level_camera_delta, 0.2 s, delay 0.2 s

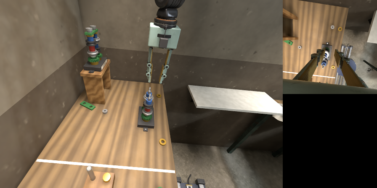R 99 332 565, 0 100 0, 100 0 -5, 44. Base. Camera 566, 5 62 78, 100 -8 0

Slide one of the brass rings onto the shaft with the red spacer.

R535570568501500500500 B500500500
